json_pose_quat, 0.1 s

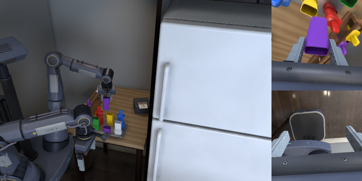R 418 -156 331, 0 0 -100, 0 -100 0, 110. L 306 419 223, -15 24 -96, -93 -36 5, 45. Base. Camera 743 -785 1114, -17 82 -54, 98 22 3
{"right": {"position": [0.418, -0.156, 0.331], "rotation": [0.001, 1.000, 0.001, -0.001], "gripper": 0.110}, "left": {"position": [0.306, 0.419, 0.223], "rotation": [0.060, -0.815, 0.561, 0.131], "gripper": 0.045}, "base": [0.000, 0.000, 0.000]}

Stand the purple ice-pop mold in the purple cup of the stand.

{"right": {"rotation": [0.001, 1.000, 0.001, 0.000]}, "left": {"position": [0.318, 0.372, 0.198], "rotation": [0.113, -0.745, 0.644, 0.136], "gripper": 0.040}}
